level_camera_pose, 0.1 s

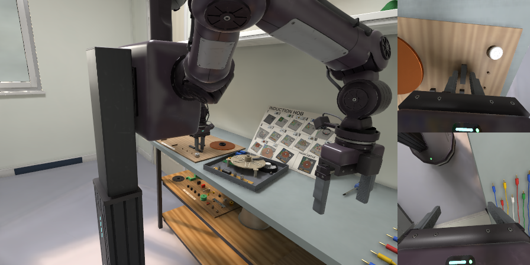R 297 254 411, 0 100 0, 94 0 34, 110. L 15 437 1228, 0 100 0, -80 0 -60, 27. Base. Camera 466, 1 27 96, 100 -2 0
R574563353500600500594500534110 L504609557500600500420500440027 B500500500

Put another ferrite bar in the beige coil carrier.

L504610557500600500420500439027
